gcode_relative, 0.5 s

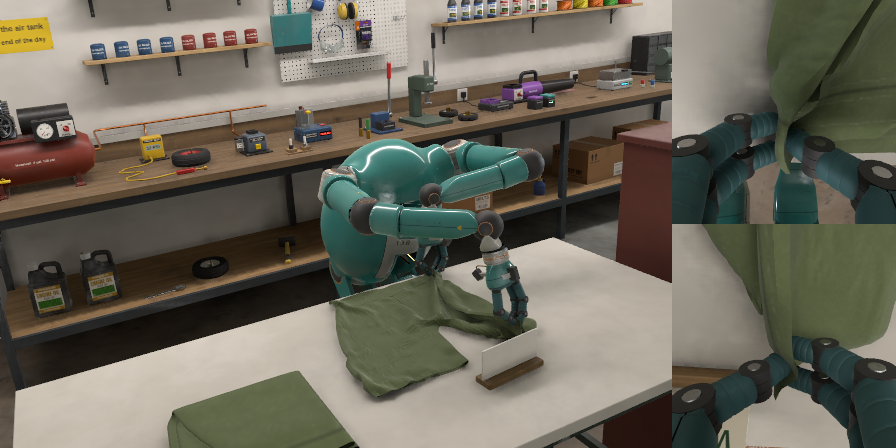R 714 -149 55, 29 7 -95, -17 98 2, 0, tips 0 -4 141, 12 7 145, -12 7 144. L 304 -64 19, -1 -4 -100, -9 -100 4, 1, tips 0 8 142, 12 -10 145, -12 -9 145. Base. Camera 1638 -1121 781, -82 46 -33, 51 85 -8

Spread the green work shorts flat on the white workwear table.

T1 G91 G1 X-2.4 Y11.4 Z63.9 A1.8 B-5.6 C-2.6 S0.0
T2 G91 G1 X1.0 Y-4.6 Z18.7 A-1.8 B-0.1 C0.0 S0.0
